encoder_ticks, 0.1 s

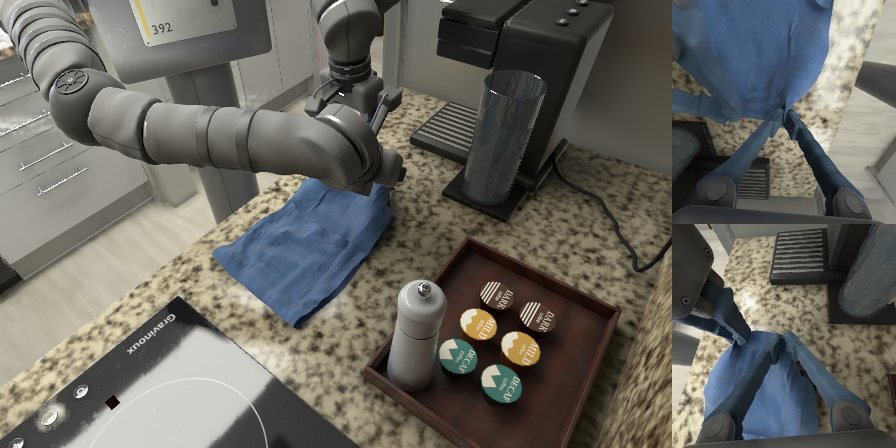R joints 78 -6 -81 50 -89 94 -107, 499 220 53, -45 56 -70, 78 63 0, 2. L joints 118 42 -125 123 124 -83 28, 421 198 48, -2 6 -100, -93 -36 0, 2. Camera 987 -74 521, -65 26 -72, 41 91 -4
2935,1982,1125,2617,1034,3116,831,2,3387,2523,628,3443,3460,1099,2361,2

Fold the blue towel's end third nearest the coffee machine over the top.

2960,2010,1130,2635,1042,3143,825,0,3414,2484,644,3431,3485,1089,2386,0
